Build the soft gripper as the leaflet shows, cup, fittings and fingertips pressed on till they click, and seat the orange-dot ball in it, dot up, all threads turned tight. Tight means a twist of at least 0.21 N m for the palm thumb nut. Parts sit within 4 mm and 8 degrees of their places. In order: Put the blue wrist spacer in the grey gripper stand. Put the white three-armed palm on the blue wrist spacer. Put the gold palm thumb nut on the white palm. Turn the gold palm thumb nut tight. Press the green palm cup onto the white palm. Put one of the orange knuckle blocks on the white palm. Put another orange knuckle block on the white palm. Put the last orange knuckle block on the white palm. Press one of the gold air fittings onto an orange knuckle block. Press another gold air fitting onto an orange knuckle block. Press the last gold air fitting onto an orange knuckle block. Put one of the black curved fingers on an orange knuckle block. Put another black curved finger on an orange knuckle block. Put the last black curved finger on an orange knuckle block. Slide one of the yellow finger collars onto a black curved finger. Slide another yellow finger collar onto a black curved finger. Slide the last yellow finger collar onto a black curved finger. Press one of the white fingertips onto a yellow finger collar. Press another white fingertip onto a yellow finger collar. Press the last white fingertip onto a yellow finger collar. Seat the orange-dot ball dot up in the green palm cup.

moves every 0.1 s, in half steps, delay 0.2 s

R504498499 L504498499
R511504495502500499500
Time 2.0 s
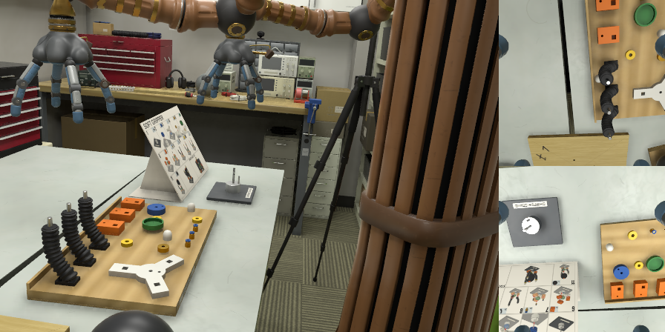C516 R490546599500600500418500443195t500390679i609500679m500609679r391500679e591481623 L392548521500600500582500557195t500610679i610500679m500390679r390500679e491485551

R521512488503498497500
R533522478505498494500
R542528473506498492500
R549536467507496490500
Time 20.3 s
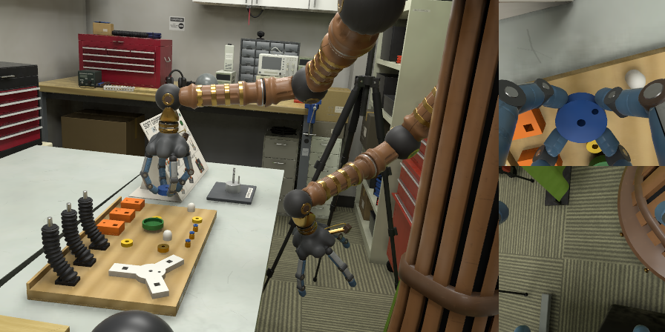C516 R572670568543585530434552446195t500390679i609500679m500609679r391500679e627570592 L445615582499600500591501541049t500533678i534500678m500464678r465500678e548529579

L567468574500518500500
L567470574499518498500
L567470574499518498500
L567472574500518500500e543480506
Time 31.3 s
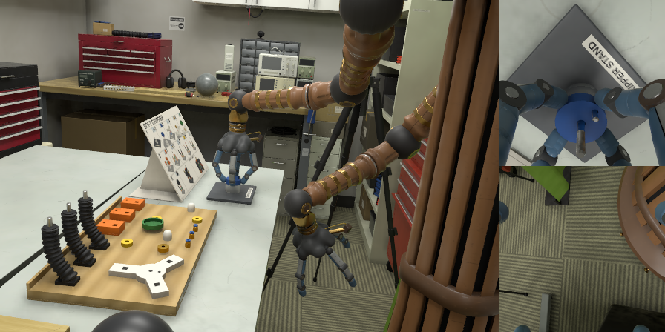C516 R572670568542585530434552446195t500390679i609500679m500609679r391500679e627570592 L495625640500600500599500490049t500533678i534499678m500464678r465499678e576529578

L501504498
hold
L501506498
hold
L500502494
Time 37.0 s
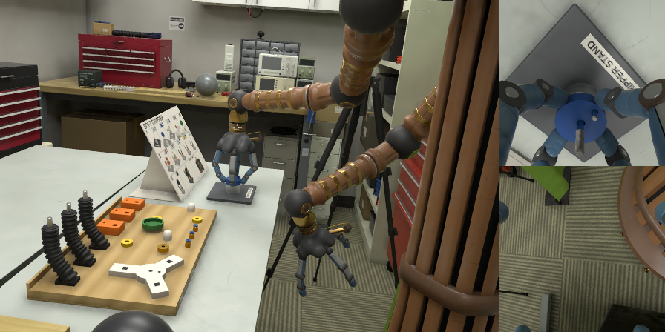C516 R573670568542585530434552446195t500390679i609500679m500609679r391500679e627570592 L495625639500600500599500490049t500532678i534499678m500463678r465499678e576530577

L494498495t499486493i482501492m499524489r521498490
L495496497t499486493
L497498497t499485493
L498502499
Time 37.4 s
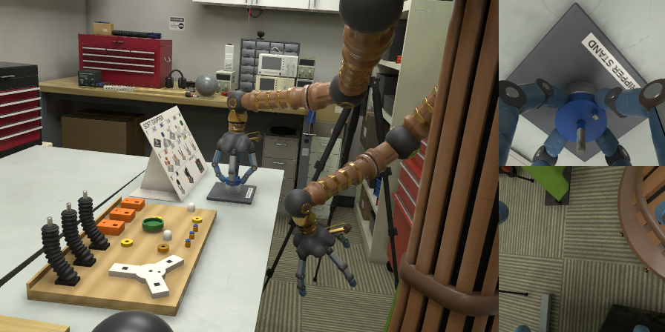C516 R573670568542585530434552446195t500390679i609500679m500609679r391500679e627570593 L494625639500600500599500490049t500533678i534500678m500464678r465500678e576530577

L499504498
L499506498
L497506497
L496504499t499485493i483500492m499522490r520498491
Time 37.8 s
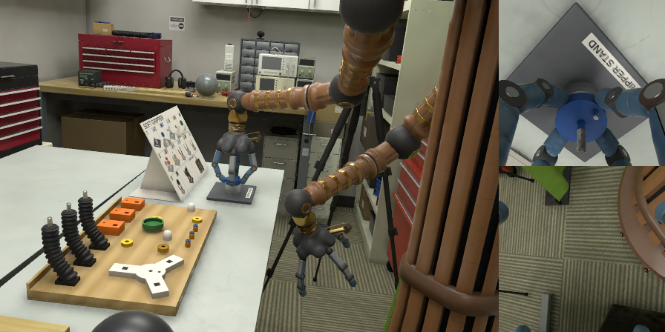C516 R573670568542585530434552446195t500390679i609500679m500609679r391500679e627570593 L495625640500600500599500490049t500533678i534500678m500464678r465500678e575530577

L494502502
L496502501
L497500503
L496498501
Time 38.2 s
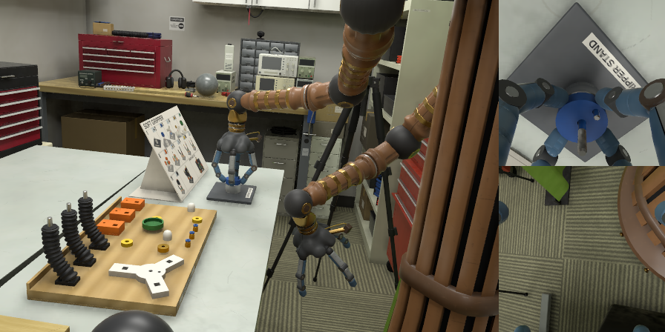C516 R573670568542585530434552446195t500390679i609500679m500609679r391500679e627570592 L494625640500600499599500490049t500534678i534501678m500465678r465500678e574530578

L498500499
L499502496t499485493i483499493r522498491
Lt499485493
L499504498t499485493m498522490
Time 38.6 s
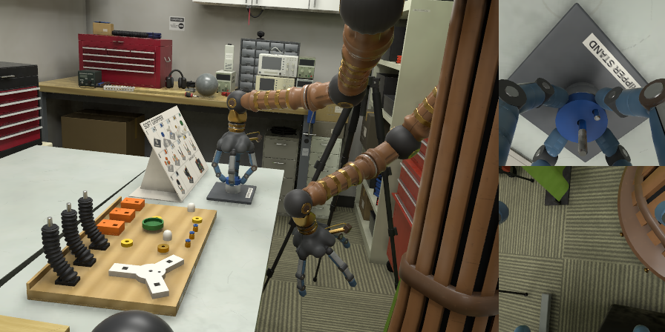C516 R573670568542585530434552446195t500390679i609500679m500609679r391500679e627570592 L494625640500600499599500490049t500533678i534501678m500464678r465500678e575530578

hold
L499500502t499485493r520499491
L501500504
hold
L501498504
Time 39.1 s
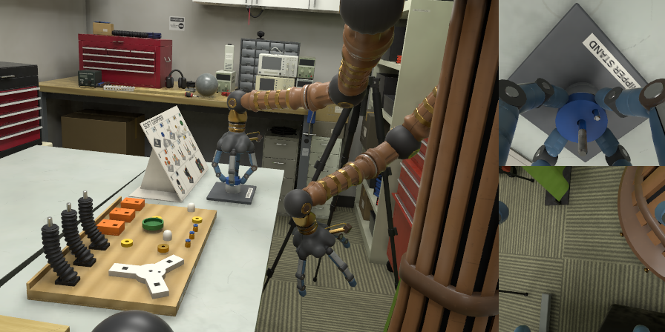C516 R572670568542585530434552446195t500390679i609500679m500609679r391500679e627570593 L494625640500600499599500490049t500533678i534500678m500464678r465500678e575530577

L502498501
L502500499t499485493
L502502499t499485493r522499490
L502504499t499485493
Lt499485493r521499491
L502502501t499485493
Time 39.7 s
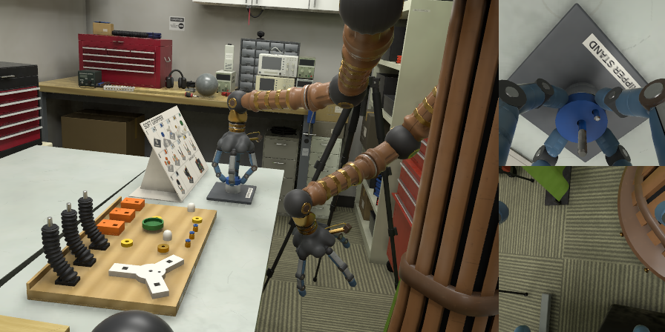C516 R572670568542585530434552446195t500390679i609500679m500609679r391500679e627570593 L495625640500600499599500490049t500533678i534500678m500464678r465500678e575530577

L507500502t499485493
L507500504t499485493
L507500504t499485493i484500493
L507498502t499485493
L504500499t499485493
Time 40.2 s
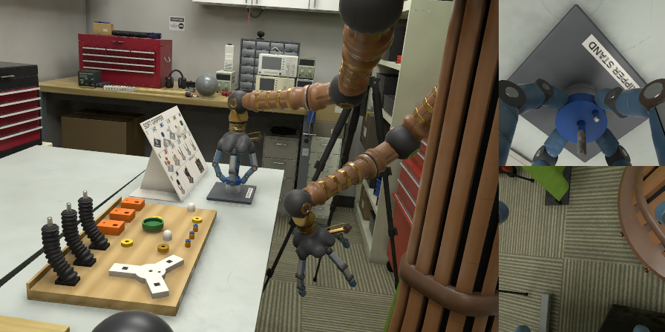C516 R572670568542585530434552446195t500390679i609500679m500609679r391500679e627570592 L495625640500600499599500490049t500533678i534500678m500464678r465499678e575530577

Lt499486493
L504502499t499486493r522500490
L504504499t499486493
Lt499486494
Lt499486494r521500491
L508500498t499486494
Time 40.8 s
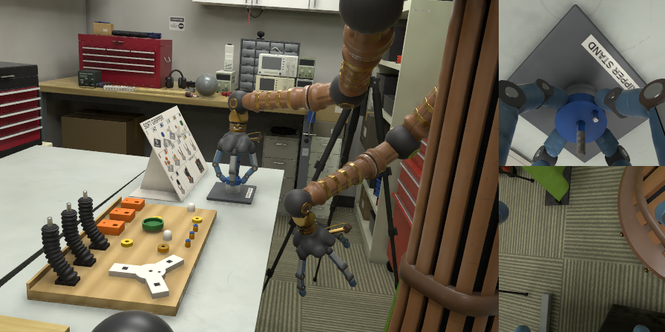C516 R572670568542585530434552446195t500390679i609500679m500609679r391500679e627570593 L495625640499600500599501490049t500532678i534499678m500463678r465499678e576530577

L506500498t499486494
L501502498t499486494r523501490
L501504498t499486493r522501490
Lt499486493m499524489r522500490
L501506498t499486494r521500491
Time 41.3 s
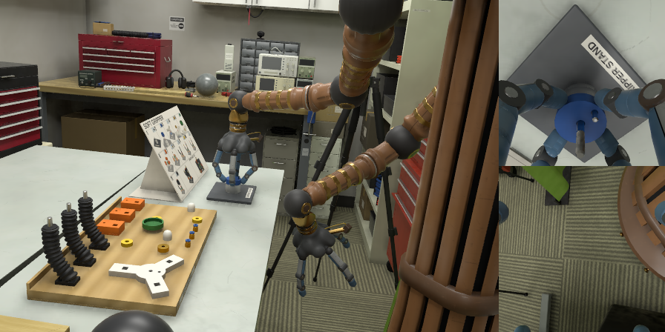C516 R572670568542585530434552446195t500390679i609500679m500609679r391500679e627570593 L495625640500600500599500490049t500532678i534499678m500463678r465499678e576530577

L503504497t499486493
L505502496t499486494
L507502496t499486494r522500490
L507500494t499486494
L503500495t499487494
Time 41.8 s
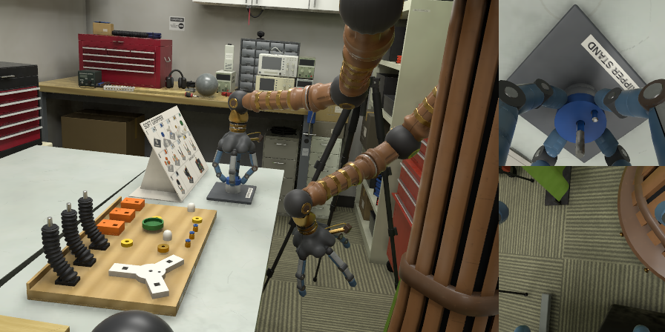C516 R572670568542585530434552446195t500390679i609500679m500609679r391500679e627570592 L495625640499600500599501490049t500532678i534499678m500463678r465499678e576530577

Lt499487493r522501490
L501502498t499487493
L501504498t499487494
L501504498t499486494i483500493r521500490
Lt499486494
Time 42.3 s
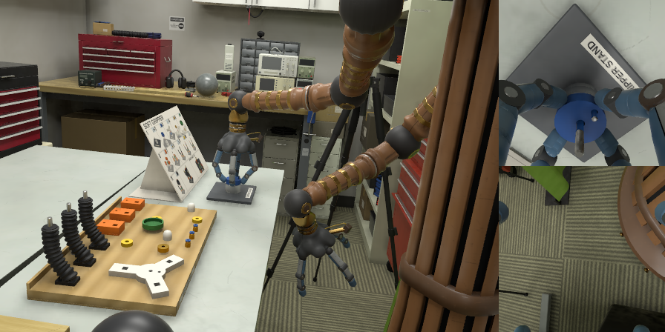C516 R572670568542585530434552446195t500390679i609500679m500609679r391500679e627570593 L495625639500600500599500490049t500532678i535499678m500463678r465499678e576531577

L503502495t499486494r521500491
L502502493t499486494
L502502493t499486494r522500490
L500500494t499486493
Lt499486494
L501502496t499486494
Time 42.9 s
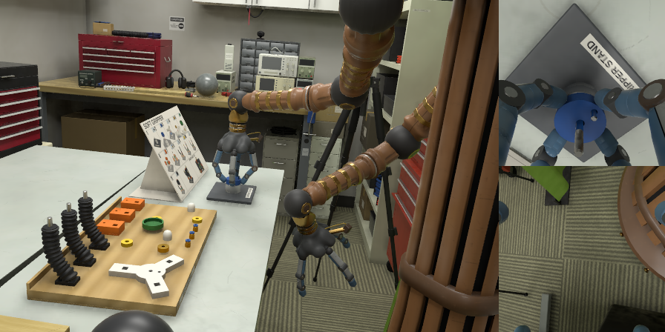C516 R572670568542585530434552446195t500390679i609500679m500609679r391500679e627570593 L495625639500600500599500490049t500532678i535499678m500463678r466499678e576531577

L501502498t499486494
L499504498t499486494r521500491
Lt499486494
L499504496t499486493m498524489r520500491
L496502495t499486493r521500490
Lt499486493
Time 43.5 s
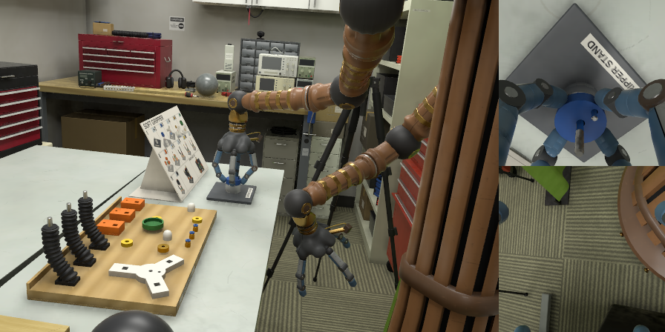C516 R573670568542585530434552446195t500390679i609500679m500609679r391500679e627570592 L495625639500600500599500490049t500533678i535499678m500464678r465499678e576531577

L494500495t499486493r522500490
L493498496t499486494r521499491
L494500495t499486493
L495498497t499485493
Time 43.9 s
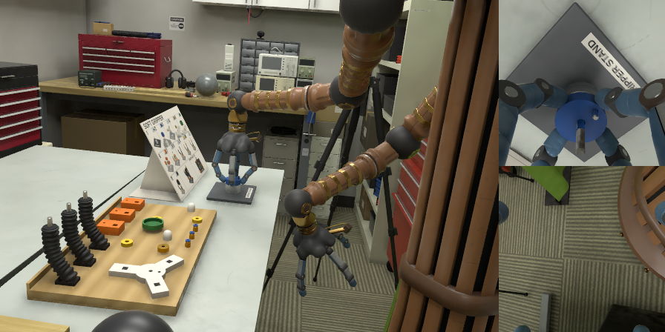C516 R573670568542586530434552446195t500390679i609500679m500609679r391500679e627570592 L494625639500600500599500490049t500533678i535500678m500464678r465500678e575531577

Lt499485493
L497500497t499485493r522499490
L499502498t499485493
Lt499485493
L499504496t499485493r521499491
L498504499t499485493
Lt499485493r522499490
L496500501t499485493r520499491
L500502500t499485493
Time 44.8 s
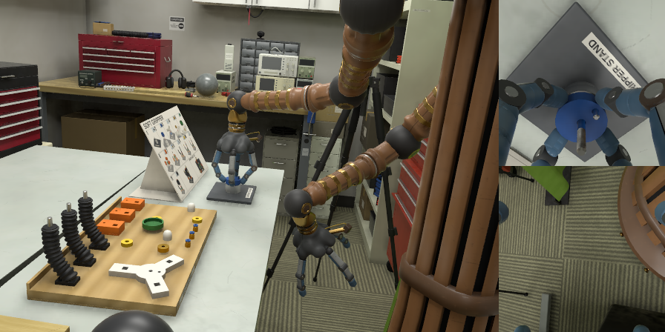C516 R573670568542585530434552446195t500390679i609500679m500609679r391500679e627570592 L494625640500600500599500490049t500534678i534500678m500465678r465500678e575531577

L501504498t499485493
Lt499485493
L499506498t499485493r521499490
Lt499485493
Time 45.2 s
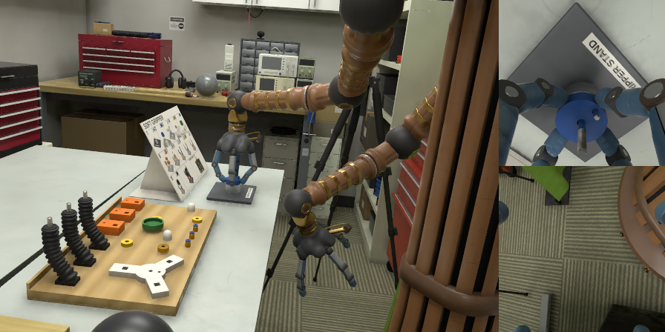C516 R572670568542585530434552446195t500390679i609500679m500609679r391500679e627570592 L494625640500600500599500490049t500534678i534500678m500465678r465500678e575531577

L499504498t499485493m498522490r520499491
L502502501t499485493
L501502502t499485493
L501500502t499485493
L502500501t499485493
Lt499485493
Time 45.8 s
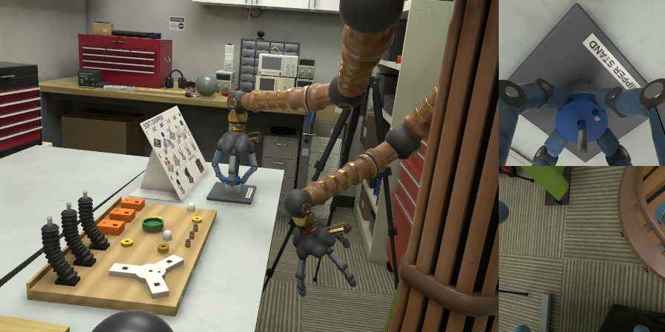C516 R572670568542585530434552446195t500390679i609500679m500609679r391500679e627570592 L494625640500600499599500490049t500533678i534500678m500464678r465500678e575531577

L502500501t499485493
Lt499485493
Lt499485493
L502498499t499492497i492500497m500512495r511499496
L502498501t500501500i499500500m500501500r501500500
Li501500500m500499500r499500500
Lt500501500i502500500m500499500r499500500
Lt500502500i502500500m500499500r499500500
Lt500503500i503500500m500498500r499500500
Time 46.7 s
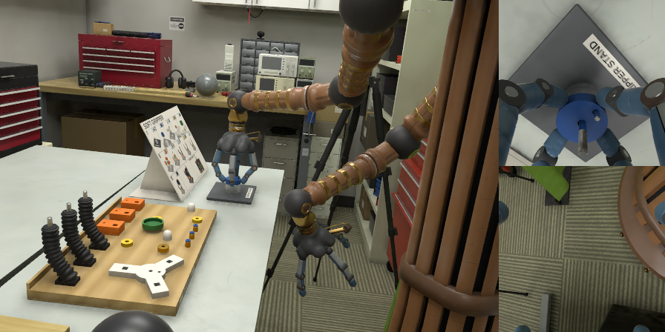C516 R572670568542585530434552446195t500390679i609500679m500609679r391500679e627570593 L495625640500600499599500490053t500535678i535500678m499463679r462500679e575531577

Lt500509500i509500500m501491500r492500499
Lt500514500i514500500m501485499r484500499
Lt500517500i518500501m501482500r480500500
Lt500518500i519500500m500482500r482500500
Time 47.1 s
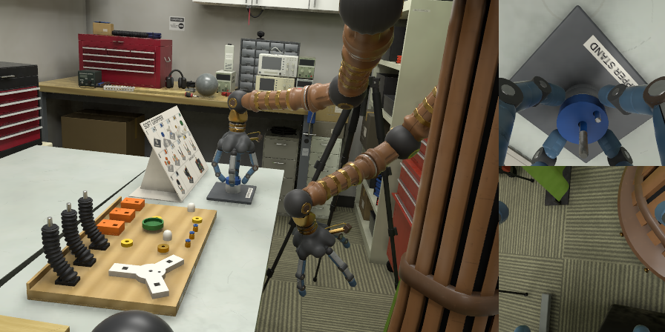C516 R572670568542585530434552446195t500390679i609500679m500609679r391500679e627570593 L495625640500600499599500490058t500538678i538500678m499460679r460500679e575531577

Lt500518500i519500500m500482500r484500500
Lt500518500i519500500m500482500r484500500
Lt500517500i518500500m500482500r483500500
Lt500516500i517500500m500483500r483500500
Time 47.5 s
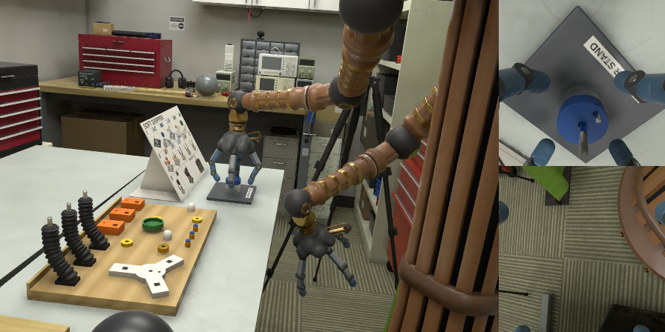C516 R572670568542585530434552446195t500390679i609500679m500609679r391500679e627570593 L495625640500600500599500490106t500563679i561500679m500437678r437500678e575531577

Li512500500m500490500
Lm500495500
hold
hold
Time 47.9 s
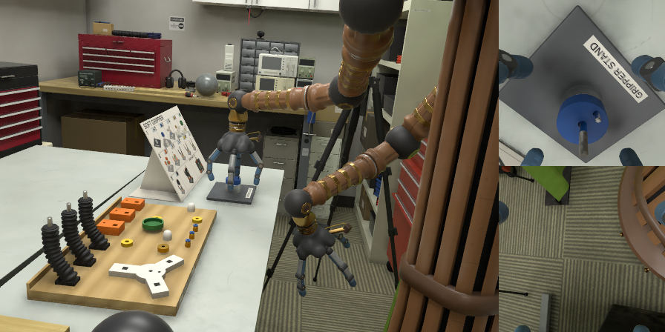C516 R572670568542585530434552446195t500390679i609500679m500609679r391500679e627570593 L495625640500600500599500490144t500582679i581500679m500418679r419500679e575531577

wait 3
L502494499
L502486499
L501474498
L501460498
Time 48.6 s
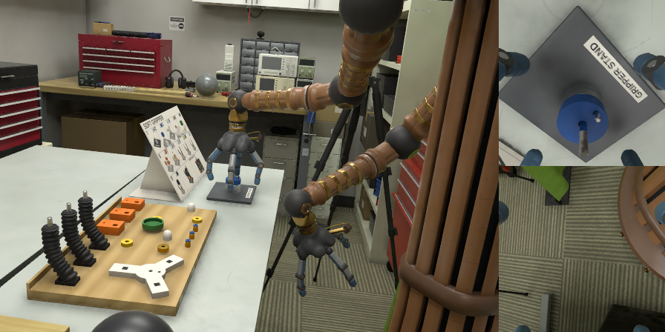C516 R572670568542585530434552446195t500390679i609500679m500609679r391500679e627570593 L495624640500600500599500490149t500584679i585500679m500416679r415500679e575531577

L499444498
L500430492
L496422480e516470512
L487434456e517476508
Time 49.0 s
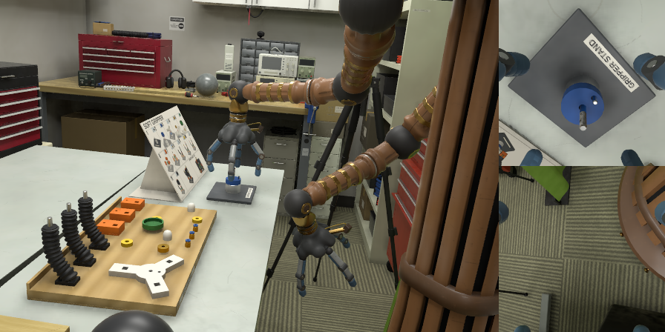C516 R572670568542585530434552446195t500390679i609500679m500609679r391500679e627570592 L495614640500600500599500490149t500584679i585500679m500416679r415500679e578528578

L478456425e516496497
L472478402e512512490
L470492394e505520488
L470500394e501524487
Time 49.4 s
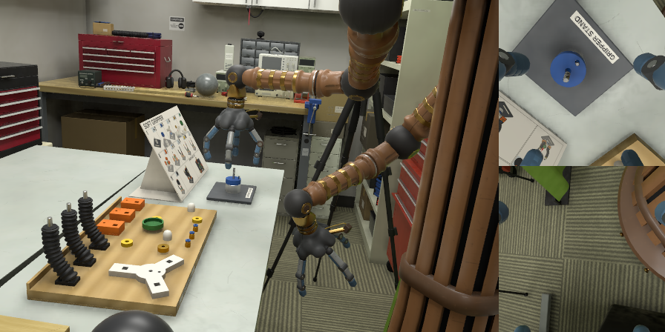C516 R573670568542585530434552446195t500390679i609500679m500609679r391500679e627570593 L492602631499600500599501490149t500584679i585500679m500416679r415500679e583524579

L467504393e495526489
L468504395
L470506394
L470506394
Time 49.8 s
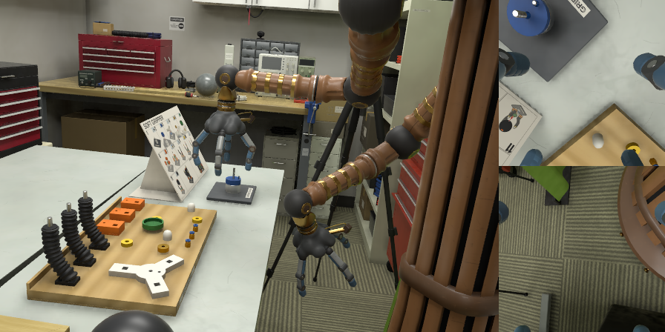C516 R572670568542585530434552446195t500390679i609500679m500609679r391500679e627570592 L485601608499600501599501489149t500584679i585500679m500416679r415500679e585529576

L470506394
L470504394e474522491
L470504394e471520494
L470504396500498500500
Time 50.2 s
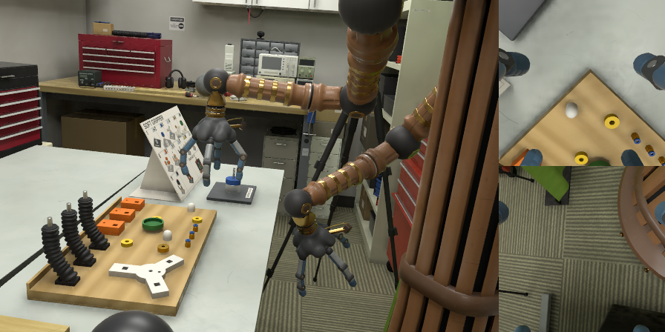C516 R572670568542585530434552446195t500390679i609500679m500609679r391500679e627570593 L477603582500600500599500489149t500584679i585500679m500416679r415500679e582536573

L470504396
L472504396
L472504396
L470504396
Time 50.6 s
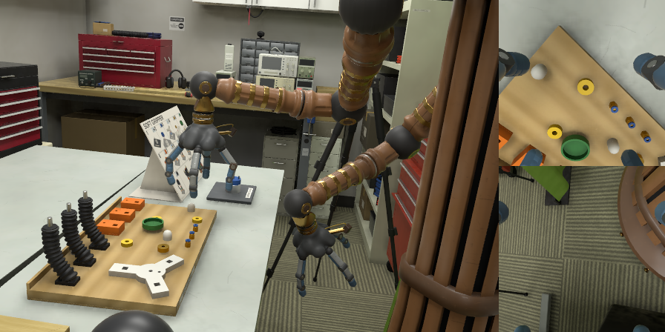C516 R572670568542585530434552446195t500390679i609500679m500609679r391500679e627570593 L470604559500600501600501490149t500584679i585500679m500416679r415500679e575541570

L470506396e443520489
L470504396e436494508
L470502396e432496503
L472504396498498501500e433514484
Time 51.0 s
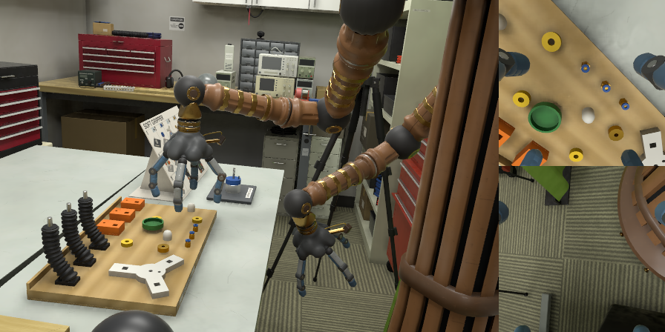C516 R572670568542585530434552446195t500390679i609500679m500609679r391500679e627570593 L465605539500600501600500490149t500584679i585500679m500416679r415500679e564547567

L472504396e426506488
L472504396e417494495
L473504398e420504481
L473506400
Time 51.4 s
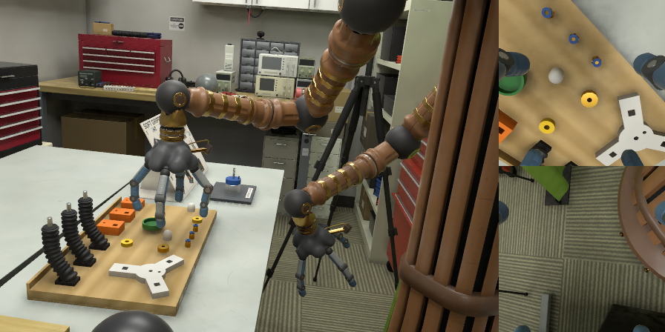C516 R572670568542585530434552446195t500390679i609500679m500609679r391500679e627569592 L457607513500600501600500491149t500584679i585500679m500416679r415500679e547548566

L474510401
L476518409
L479524421
L485532440
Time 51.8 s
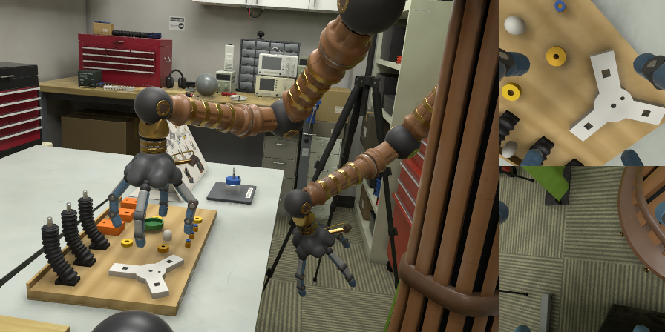C516 R572670568542585530434552446195t500390679i609500679m500609679r391500679e627570593 L450609491500600500600500491149t500584679i585500679m500416679r415500679e530551559

L491538463e484512480
L497536482
L501530496
L502518499
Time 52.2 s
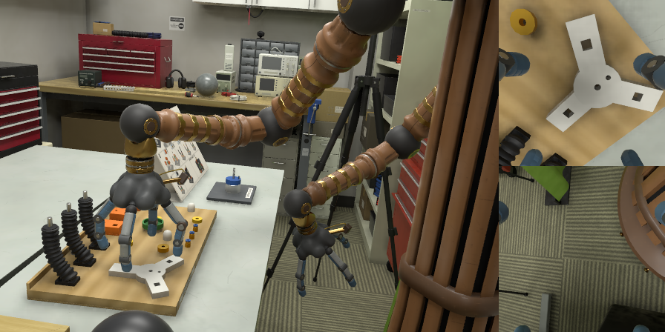C516 R572670568542585530434552446195t500390679i609500679m500609679r391500679e627570593 L447616480500600500600500491149t500584679i585500679m500416679r415500679e522556550

L502506499
hold
hold
hold
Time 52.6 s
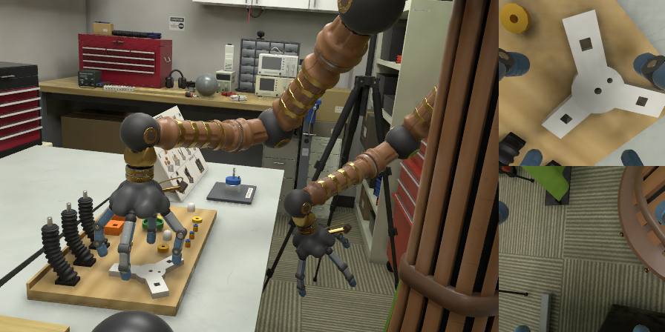C516 R572670568542585530434552446195t500390679i609500679m500609679r391500679e627570593 L447621479500600500600500491149t500584679i585500679m500416679r415500679e522557550

hold
L504498501
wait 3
L499508498
L495520497
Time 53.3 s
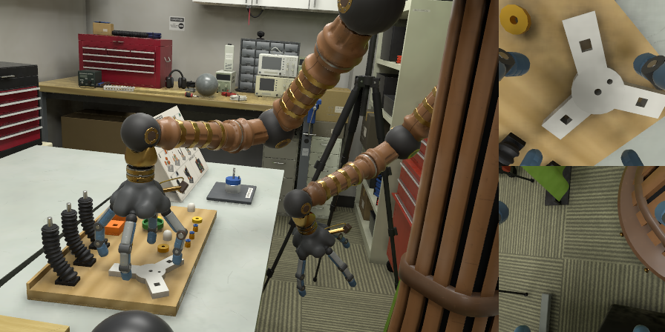C516 R572670568542585530434552446195t500390679i609500679m500609679r391500679e627570593 L447621479500600500600500491149t500584679i585500679m500416679r415500679e523557550

L495526497
L499528496500498500500
L501524498
L502518499
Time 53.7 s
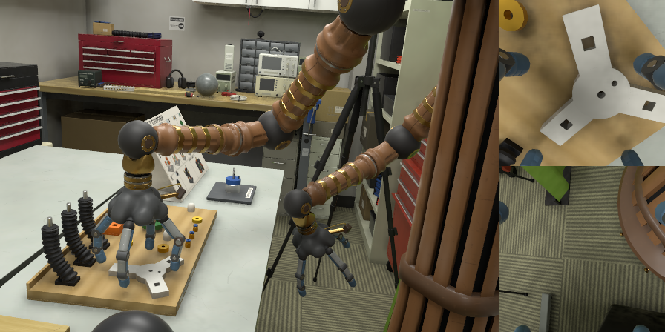C516 R572670568542585530434552446195t500390679i609500679m500609679r391500679e627570593 L446626479500600500600500491149t500584679i585500679m500416679r415500679e523558548

hold
hold
L502498499
hold
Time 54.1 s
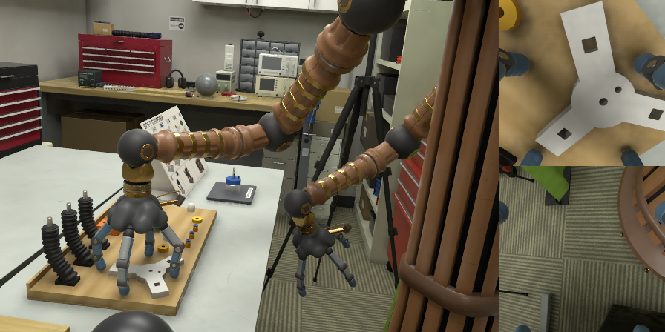C516 R572670568542585530434552446195t500390679i609500679m500609679r391500679e627570593 L445629479500600500600500492149t500584679i585500679m500416679r415500679e523559548

Lt500493500i497500500m500503500r504500500
Lt500488500i491500500m500509500r509500500
Lt500487500i488500500m500512500r513500500
Lt500493500i488500500m500512500r513500500
Lt500509500i488500500m500512500r513500500
Lt500511500i488500500m500512500r512500500
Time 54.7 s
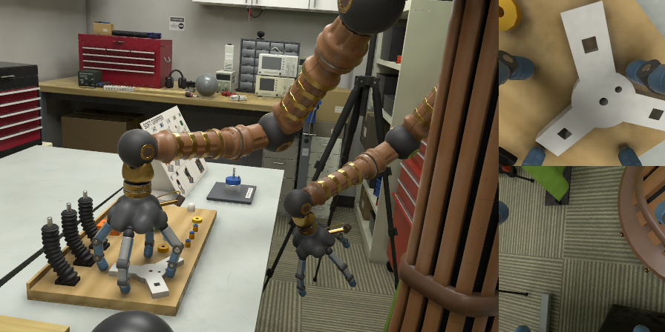C516 R572670568542585530434552446195t500390679i609500679m500609679r391500679e627570593 L445629479500600500600500492130t500573679i577500679m500423679r423500678e523559548

Li488500500m500498500r512500500
Li488500500r512500500
Li488500500r512500500
Li488500500r512500500
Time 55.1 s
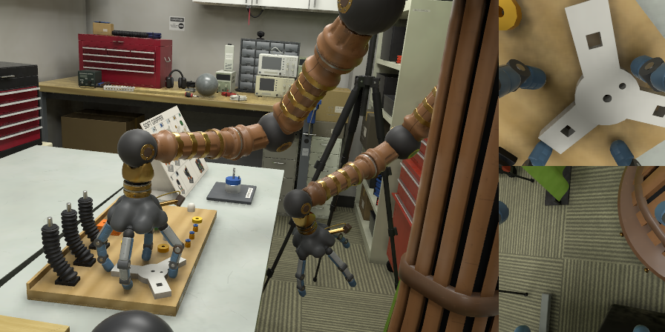C516 R572670568542585530434552446195t500390679i609500679m500609679r391500679e627570593 L445629479500600500600500492128t500582679i562500679m500434679r439500679e523559548

Li488500500r511500500
Li488500500r511500500
Li488500500r511500500
Li488500500r512500500
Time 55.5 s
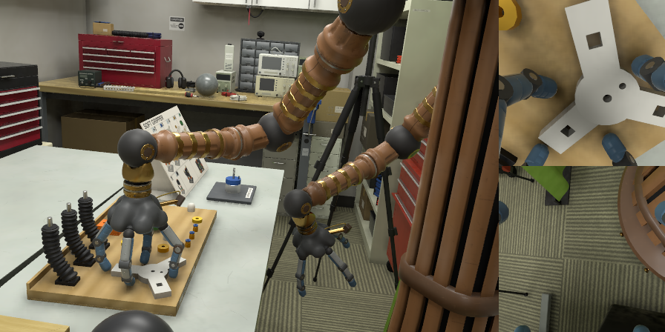C516 R572670568542585530434552446195t500390679i609500679m500609679r391500679e627570593 L445629479500600500600500492134t500582679i550500679m500428679r452500679e523559548

Li487500500r512500500
Li488500500r512500500
Lt500489500i491500496m500513499r508500496
Lt500496500i498500499m500502500r502500500
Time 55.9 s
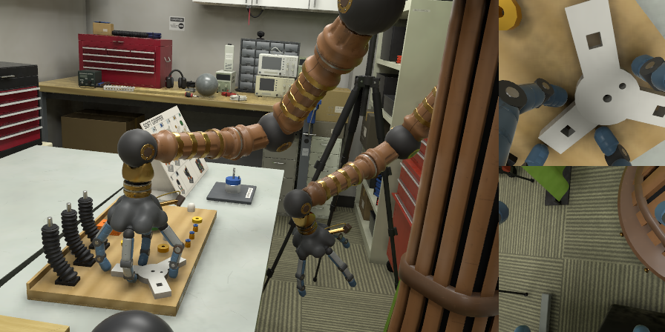C516 R572670568542585530434552446195t500390679i609500679m500609679r391500679e627570593 L445629479500600500600500492134t500582679i533500679m500428679r467500679e523559548

Lm500505500
Lt500496500i496500499m500506500r503501499
Lt500486499i485500493m500519497r515501492
Lt500478498i476500487m500529494r524500486
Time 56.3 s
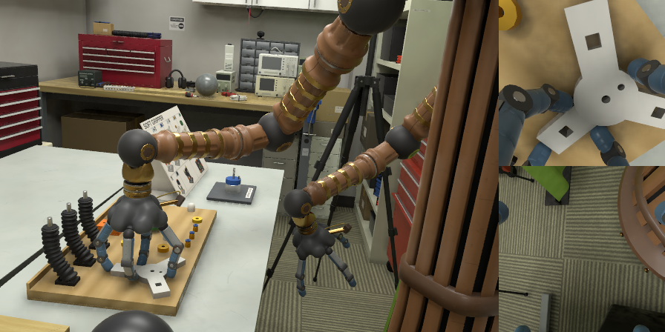C516 R572670568542585530434552446195t500390679i609500679m500609679r391500679e627570593 L445629479500600500600500492125t500578679i527500678m500433679r472499679e523559548

L504494499t500477497i475500485m500531492r525500485
L504480499
L503464503m500531492r524500486
L505454517e499482519
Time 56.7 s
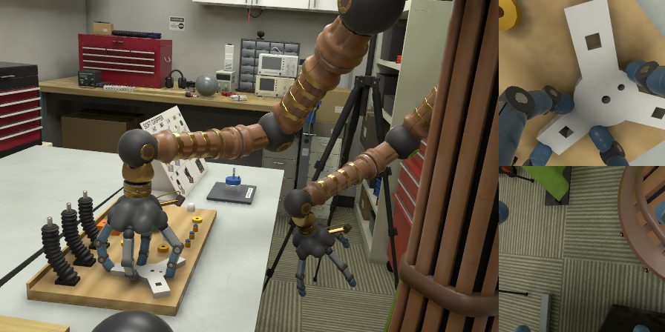C516 R572670568542585530434552446195t500390679i609500679m500609679r391500679e627570593 L446629479500600500600500492119t500575679i524500677m500436678r475500677e523559548

L510450535e509476531
L517454558500502500500e528476540
L522462577e544474546
L526470590e554470549
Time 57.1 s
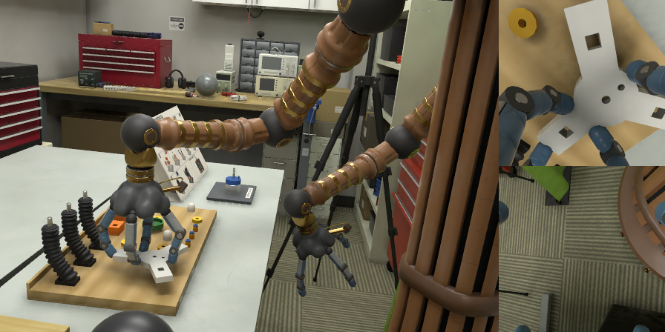C516 R572670568543585530434552446195t500390679i609500679m500609679r391500679e627570593 L446620483500600500600500492119t500575679i524500677m500436678r475500677e524556552

L528474598
L529480602
L527482602
L527482602
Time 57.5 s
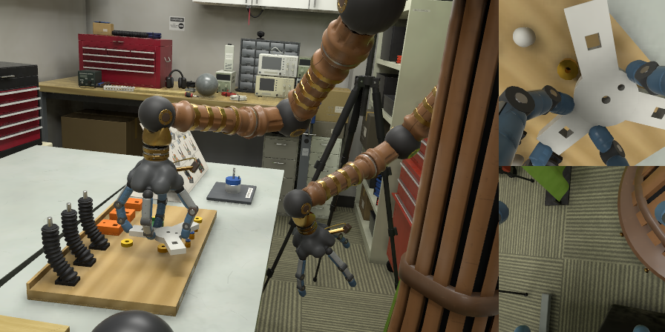C516 R572670568543585530434552446195t500390679i609500679m500609679r391500679e627570593 L452614502499600500600501491119t500575679i524500677m500436678r475500677e537550562

L529482602i476501486r523500487e558462535
L529482602e555462532
L527482602501502498500e554464528
L527484602e552466522
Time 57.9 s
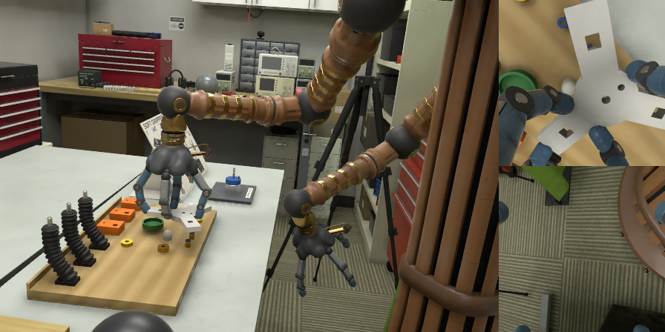C516 R572670568543585530434552446195t500390679i609500679m500609679r391500679e627570592 L457610525499600500600501491119t500575679i524500677m500436678r475500677e551542571

L527484602e552466521
L529482602e549466519
L529482602e544468516
L527482602e539468514
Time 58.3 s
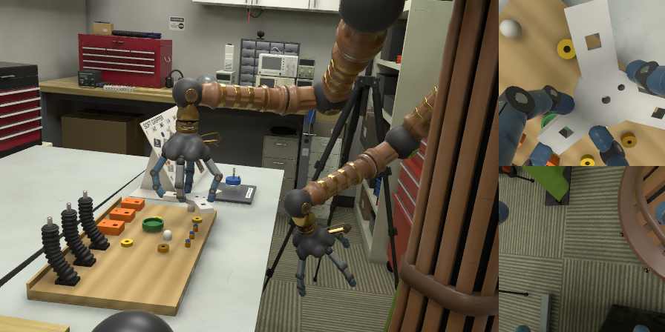C516 R572670568542585530434552446195t500390679i609500679m500609679r391500679e627569592 L463607548500600500600500490119t500575679i524500677m500436678r475500677e564535576

L527482602e535470513
L529482602502502499500e531470512
L527482602e526470511
L527482602e519472509
